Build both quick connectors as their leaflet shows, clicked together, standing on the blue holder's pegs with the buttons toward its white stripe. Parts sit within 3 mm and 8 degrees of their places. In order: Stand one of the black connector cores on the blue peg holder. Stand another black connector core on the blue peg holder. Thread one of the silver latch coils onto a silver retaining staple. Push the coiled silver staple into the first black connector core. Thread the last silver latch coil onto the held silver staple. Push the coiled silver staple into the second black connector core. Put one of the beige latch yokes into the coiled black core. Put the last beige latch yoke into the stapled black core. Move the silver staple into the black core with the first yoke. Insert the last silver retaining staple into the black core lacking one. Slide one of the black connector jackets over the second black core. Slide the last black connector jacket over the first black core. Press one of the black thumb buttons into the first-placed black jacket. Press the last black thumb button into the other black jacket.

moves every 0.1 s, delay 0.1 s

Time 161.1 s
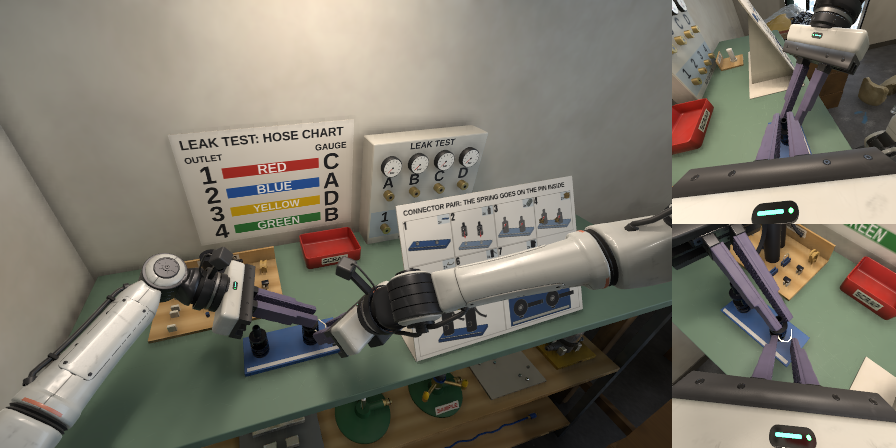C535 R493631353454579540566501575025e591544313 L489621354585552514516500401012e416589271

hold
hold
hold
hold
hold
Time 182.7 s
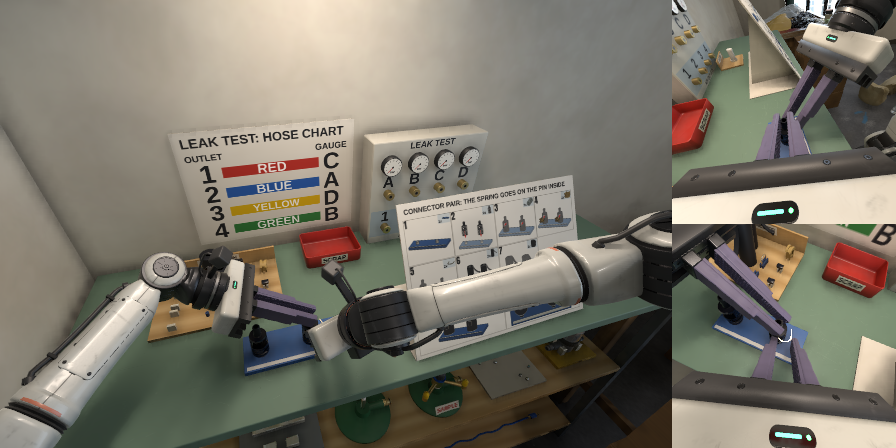C535 R492630352466579551584501555025e585551315 L489621354585552514516500401012e416588271

R499500499500507500500
R499500498500509500500
R499500498500509500500
R499500498500508500500
R499500499500508500500
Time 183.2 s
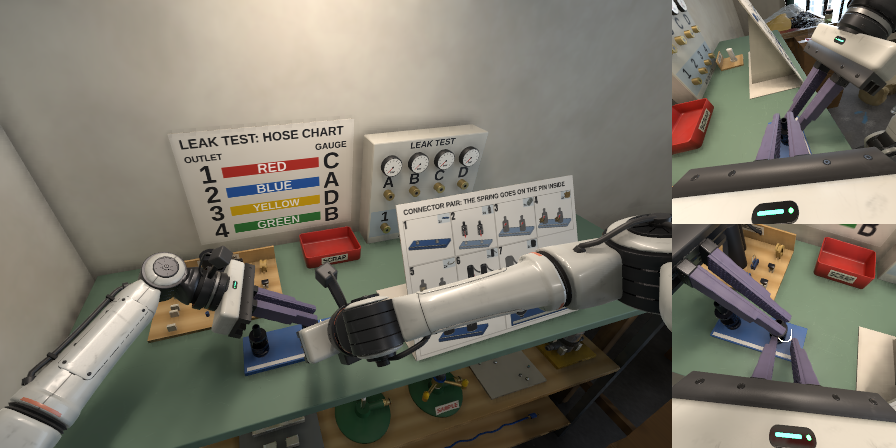C535 R491630351474579555591501541025e580554316 L489621354585552514516500401012e416588271

R499500499500506500500
R500500498500504500500
hold
R500500498500501500500
R500500497500501500500
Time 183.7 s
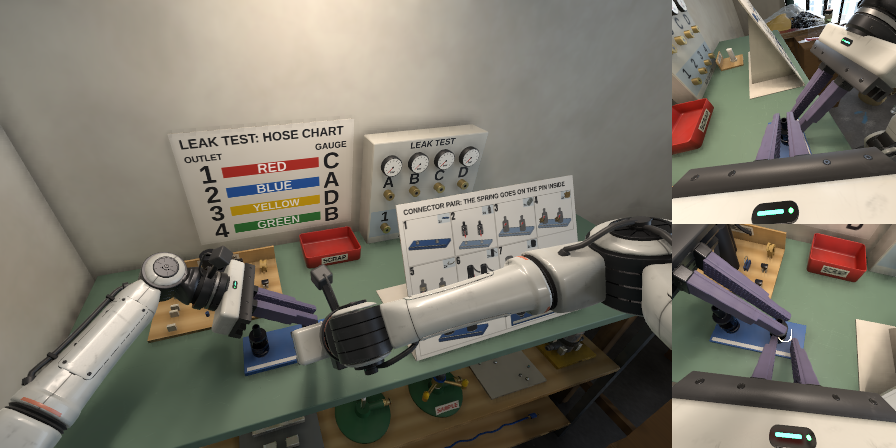C535 R491630350478579557594501535025e578555317 L489621354585552514516500401012e416588271

R501500496500502500500
R502500493500502500500
R502500490500502500500
R503500488500502499500
R503500487500502500500
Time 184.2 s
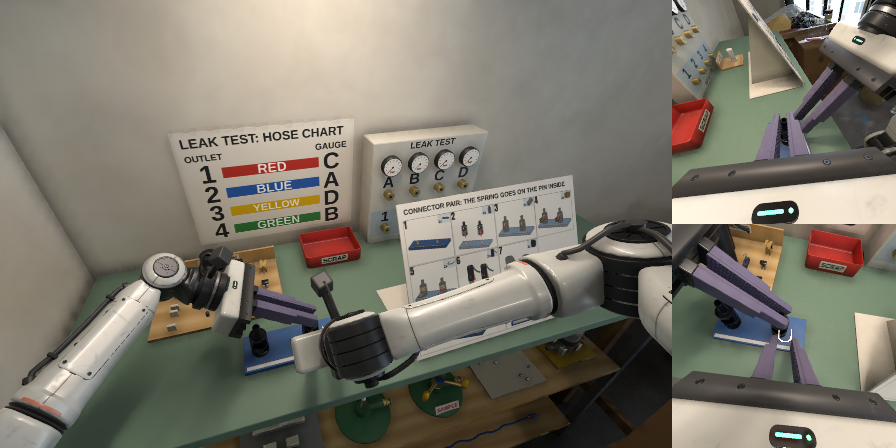C535 R492630346481579558595501531025e577556317 L489621354585552514516500401012e416588271

R502498489499502500500
R500495491498502499500
R497492493497502499500
R496492496497502499500
R496493500497502499500
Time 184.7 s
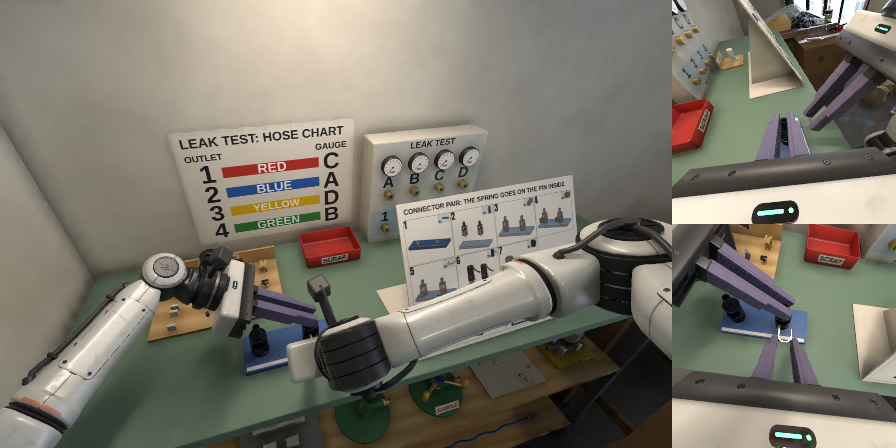C535 R492627341483582555596501528025e575555317 L489621354585552514516500401012e416588271

R496493503498501499500
R498496506
R499499507
R499500507
R499500506
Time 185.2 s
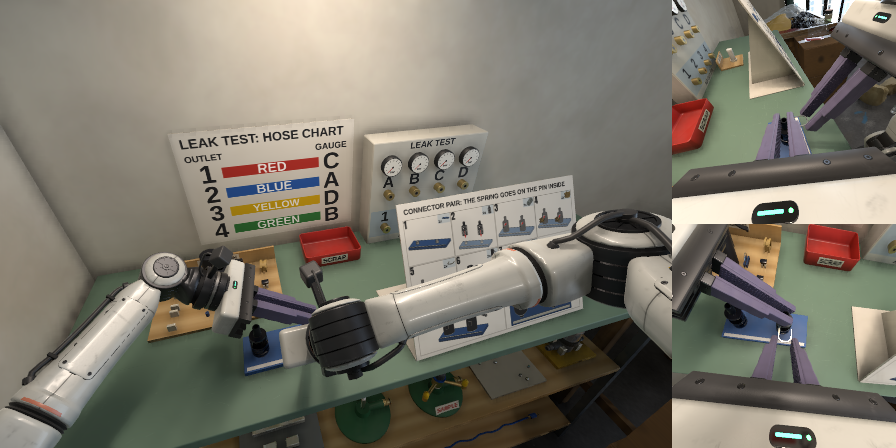C535 R491626344485583554596500527025e574553318 L489621354585552514516500401012e416588271

hold
R500499501
hold
R500500500
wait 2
R499500500
R499499501
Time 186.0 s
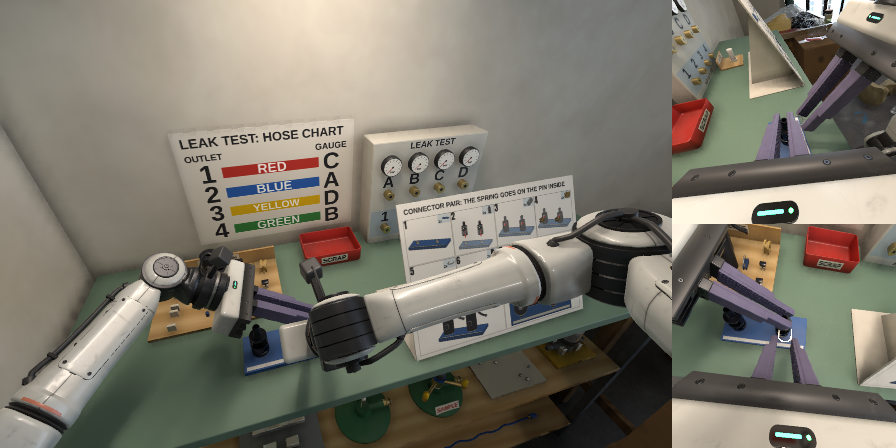C535 R490625345485583554596500527025e574553318 L489621354585552514516500401012e416588271

R499498501
R499498501
hold
R500499501
hold
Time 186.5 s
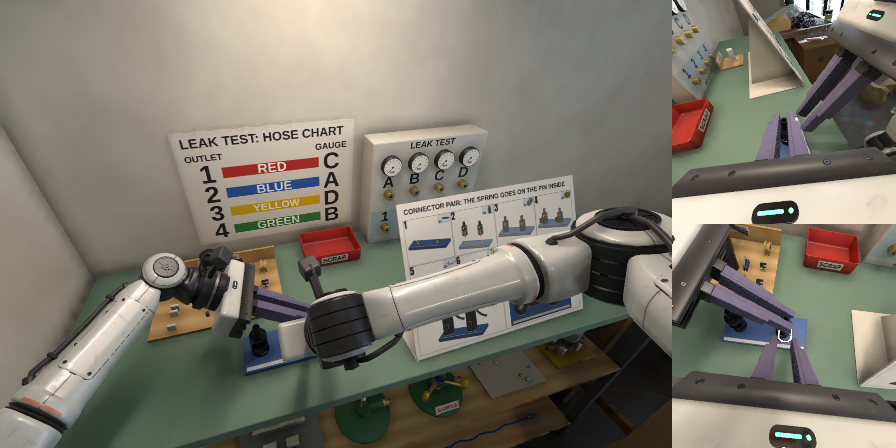C535 R490625345485583554596500527025e573553318 L489621354585552514516500401012e416588271

R501499500
R501499500
hold
hold
hold
R500500499
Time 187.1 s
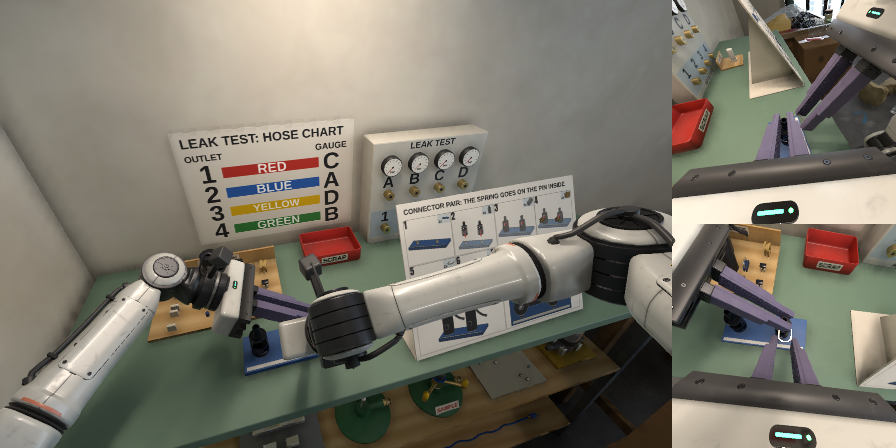C535 R490624345485583554596500527025e574553318 L489621354585552514516500401012e416588271

hold
R500500499
R500500499
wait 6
R500500501
hold
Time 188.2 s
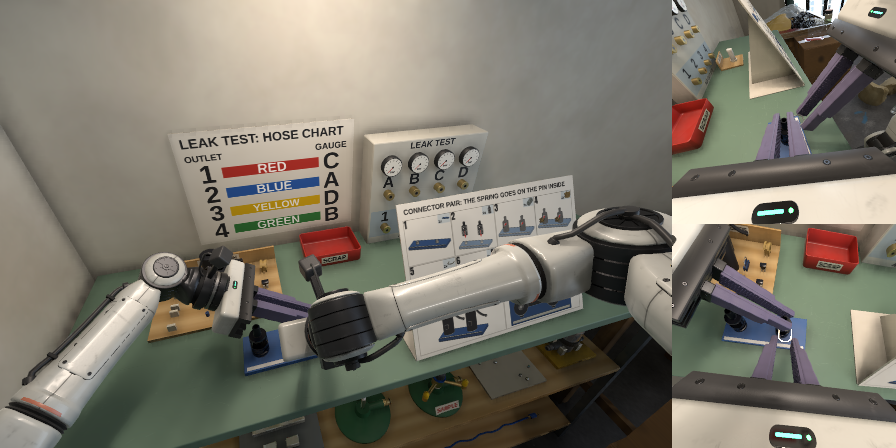C535 R490624345485583554596500527025e573553318 L489621354585552514516500401012e416588271

R500499501
hold
R501499501
hold
hold
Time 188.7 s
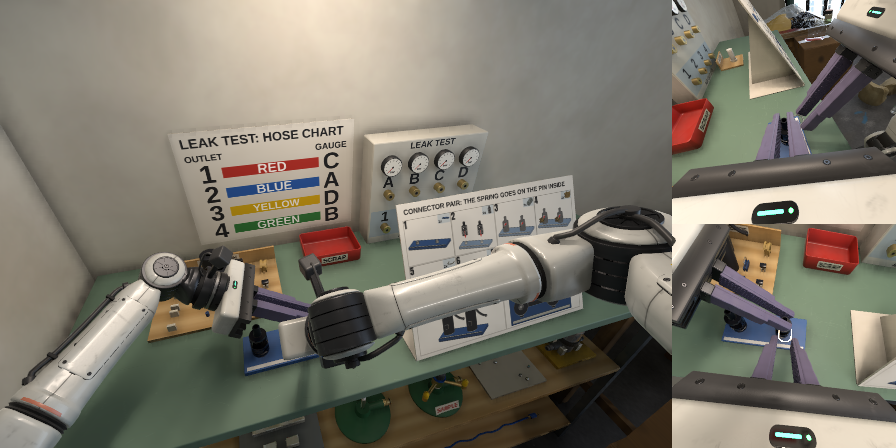C535 R490624345485583554596500527025e574552318 L489621354585551514516500401012e416588271

hold
R500499500
hold
R500500499
R500500499
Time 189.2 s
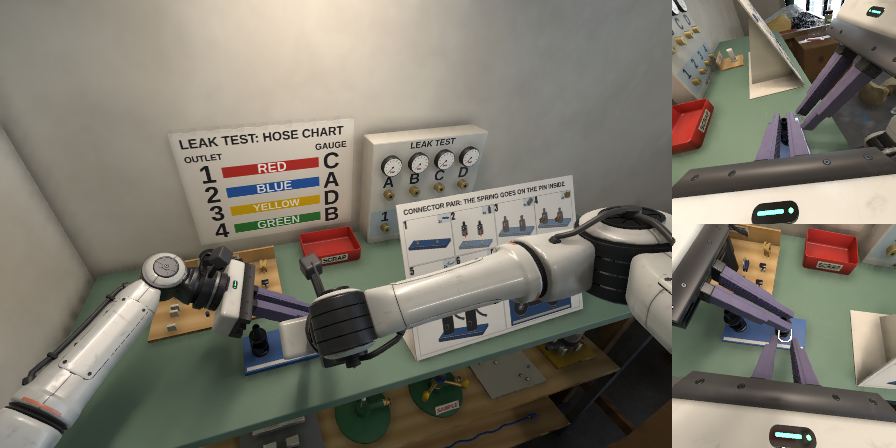C535 R490624345485583554596500527025e574552318 L489621354585551514516500401012e416588271

hold
R500500499
hold
R500500499
hold
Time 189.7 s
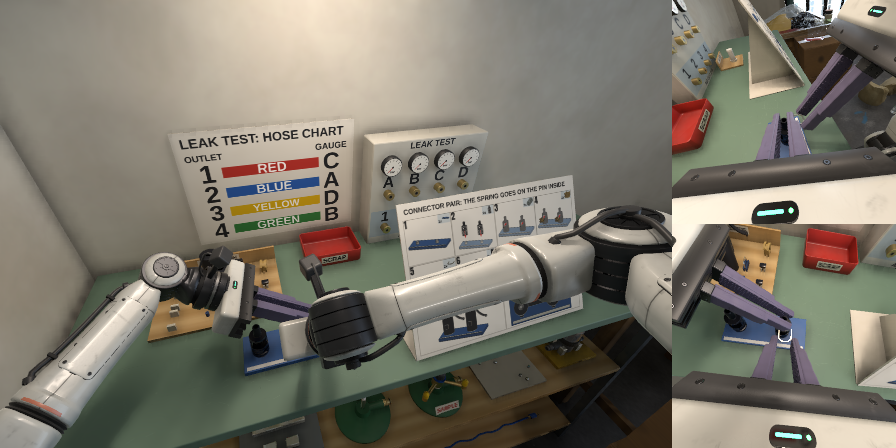C535 R490624345485583554596500527025e574552318 L489621354585551514516500401012e416588271

hold
hold
hold
hold
R500500499
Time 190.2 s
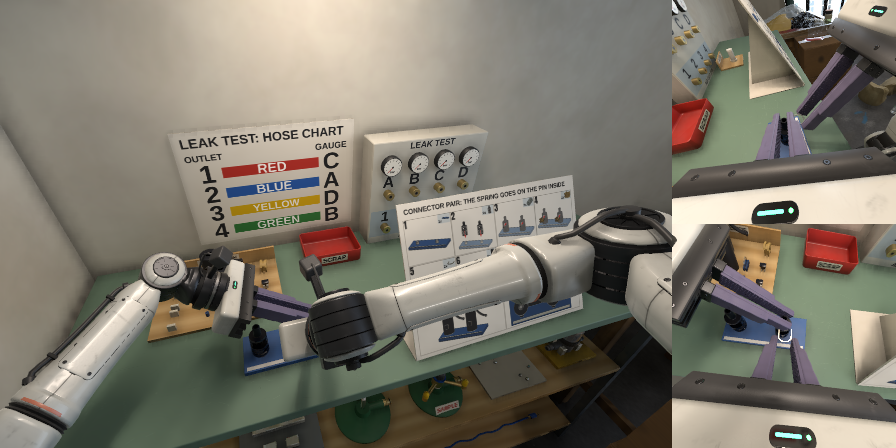C535 R490624345485583554596500527025e574552318 L489621354585551514516500401012e416588271

hold
R500500499
hold
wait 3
R499501500
hold
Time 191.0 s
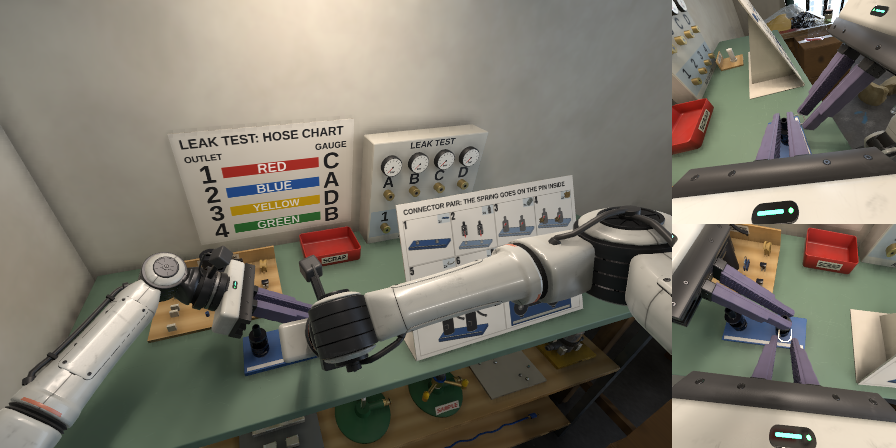C535 R490624344485583554596500527025e573553318 L489621354585551514516500401012e416588271

R499501500
R500501499
R500501499
R500501500
hold
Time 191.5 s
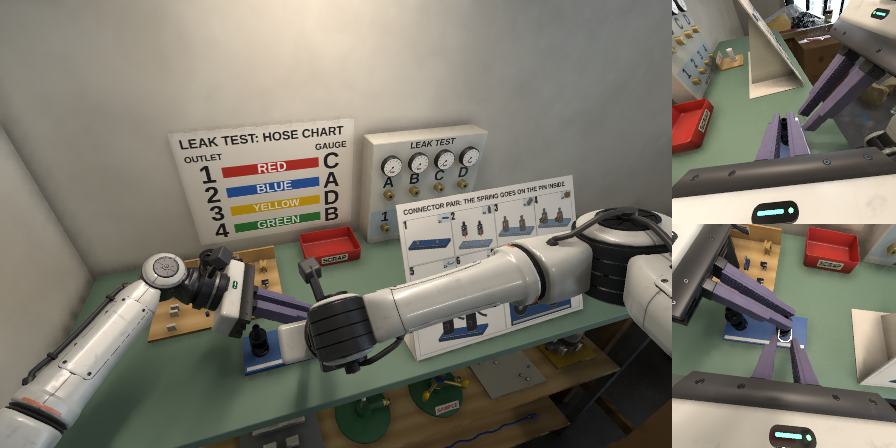C535 R490625344485583554596500527025e573553318 L489621354585551514516500401012e416588271

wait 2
R500499501
R500499502
R499499503
R499499503
R500499502
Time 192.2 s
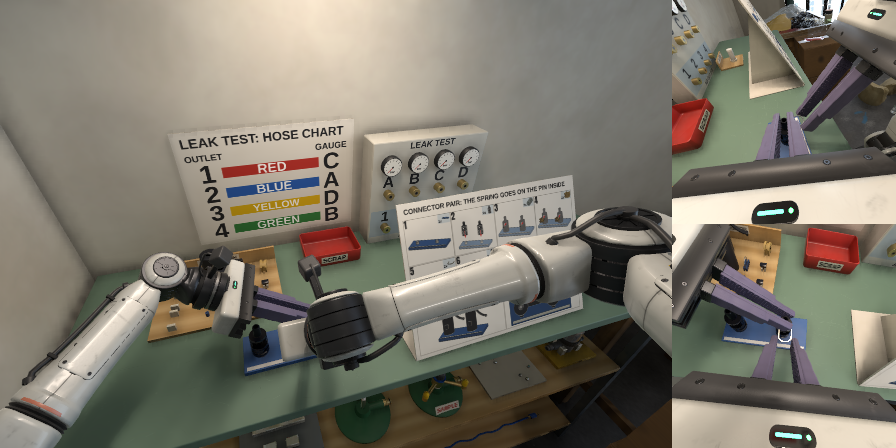C535 R490625345485583554596500527025e573553318 L489621354585552514516500401012e416588271

R501499501
hold
R501499500
hold
hold
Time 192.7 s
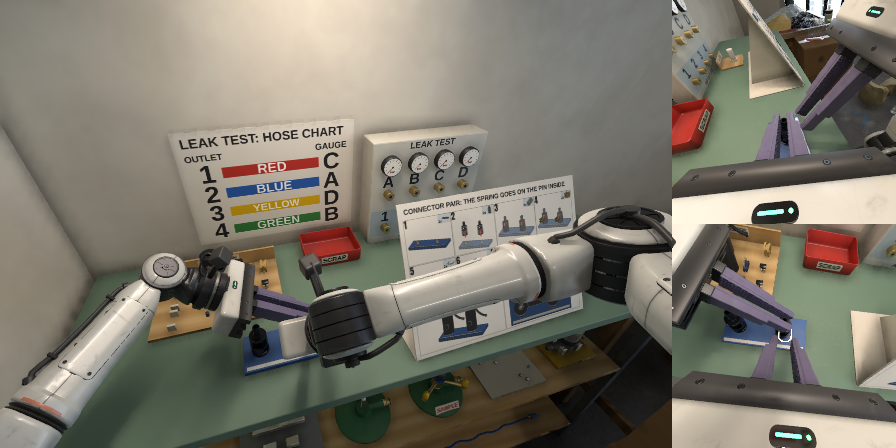C535 R490624345485583554596500527025e574552318 L489621354585551514516500401012e416588271

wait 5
R500500499
hold
R499501500
R499501500
R499501499
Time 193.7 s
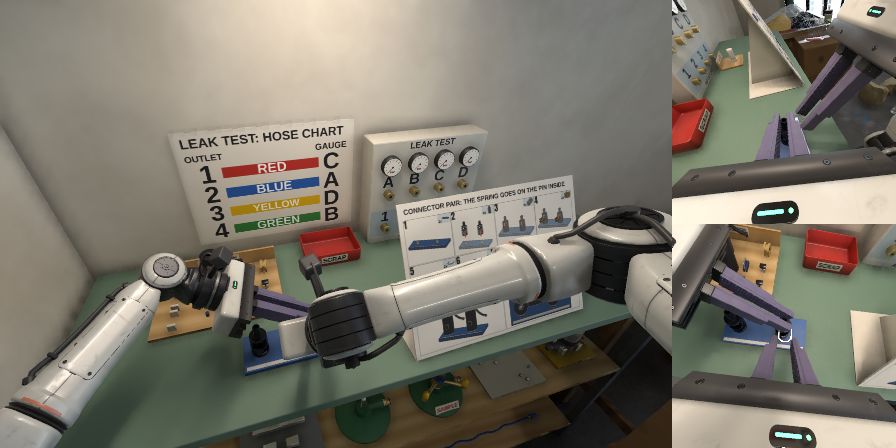C535 R490624345485583554596500527025e573552318 L489621354585552514516500401012e416588271

R499501499
hold
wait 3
R500500501
R501499502
hold
